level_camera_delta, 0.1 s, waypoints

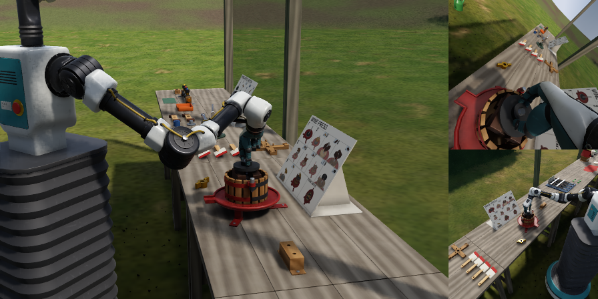R 72 500 1599, 0 100 0, -17 0 98, 31, tips 16 23 125, 24 68 126, 7 68 126, -10 43 56, -22 42 51. Base. Camera 684, 0 28 96, 100 1 0

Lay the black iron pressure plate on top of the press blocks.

R500506500499499500485t502528491i498486496m499486494r500500500l500500500 B500500500
